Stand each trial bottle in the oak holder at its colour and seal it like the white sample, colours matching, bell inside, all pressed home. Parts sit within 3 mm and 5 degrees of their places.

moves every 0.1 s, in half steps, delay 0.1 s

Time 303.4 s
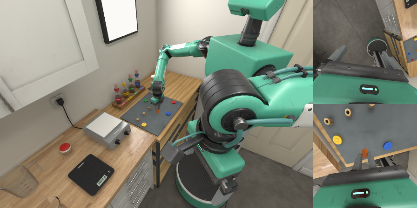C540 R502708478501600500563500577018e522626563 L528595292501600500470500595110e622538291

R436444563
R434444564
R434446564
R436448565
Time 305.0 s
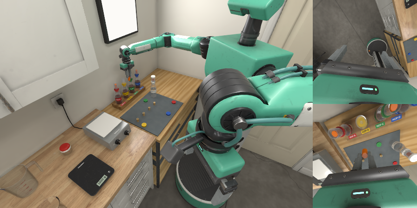C540 R440667534501600499564501577018e527604573 L528595292501600500470500595110e622538291

R434484564
R446498551
R466514532
R483518516
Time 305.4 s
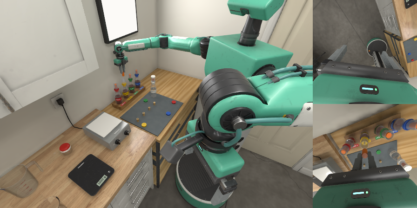C540 R427665546501600499564501577018e519605567 L528595292501600500470500595110e622538291

hold
hold
hold
hold
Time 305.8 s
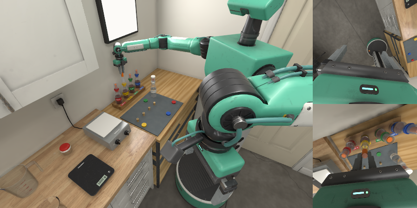C540 R425667548500600500564500577018e518606565 L528595292501600500470500595110e622538291

hold
hold
R503498497
hold
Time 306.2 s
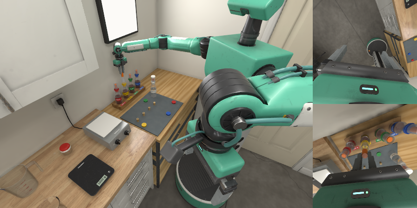C540 R425667548500600500564500577018e518606565 L528595292501600500470500595110e622538291

hold
hold
R504514499
R506530500
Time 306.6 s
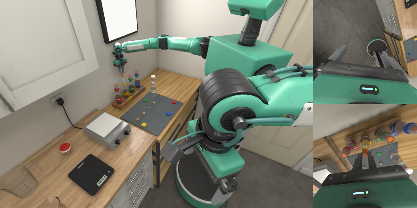C540 R426668547500600500564500577018e518606565 L528595292501600500470500595110e622538291

R506534500
R504526499
R502522499
R502520499
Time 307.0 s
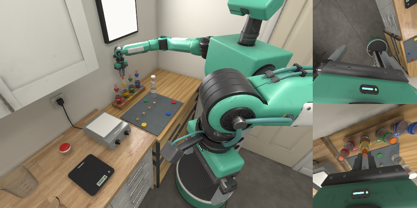C540 R426674547500600499564500577018e518608565 L528595292501600500470500595110e622538291

R502518499
R502514499
R504508499
hold
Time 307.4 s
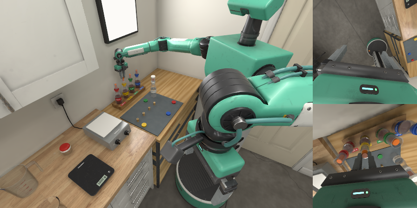C540 R426678547500600499564500577018e517610564 L528595292501600500470500595110e622538291

hold
hold
R502498501
R502498501500500500538
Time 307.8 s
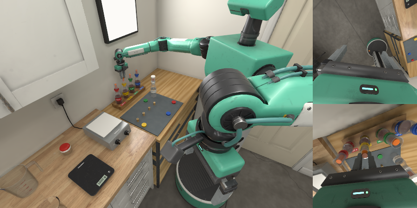C540 R426679547500600500564500577018e518610564 L528595292501600500470500595110e622538291

hold
hold
hold
R502494499
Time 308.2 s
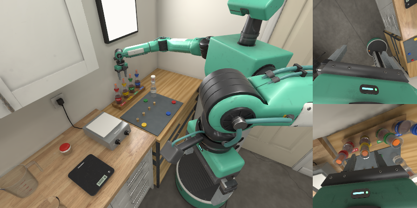C540 R426679547500600499564500577056e517610564 L528595292501600500470500595110e622538291

R507478498
R515462492
R544466477
R573482463
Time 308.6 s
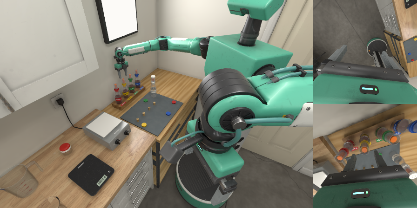C540 R428674546500600500564500577056e519608566 L528595292501600500470500595110e622538291

R591502453
R593518452
R592528449
R589534451
